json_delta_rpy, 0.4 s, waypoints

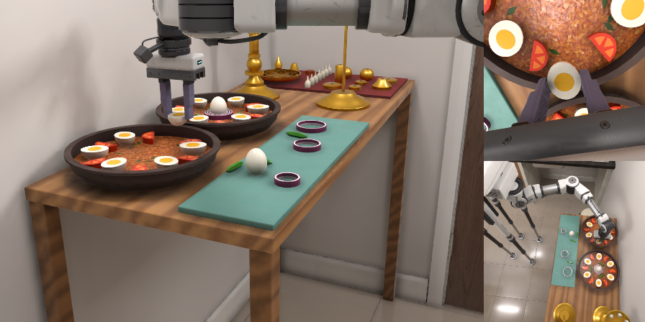R 823 -60 93, -1 0 -100, 99 13 -1, 40. Base. Camera 75 839 411, 52 -78 -35, -84 -54 -2

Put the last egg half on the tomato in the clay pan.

{"arm": {"position": {"x": 14.3, "y": 14.5, "z": -18.5}, "rotation": {"roll": 0.2, "pitch": -0.6, "yaw": 0.4}, "grip": 0.35}}
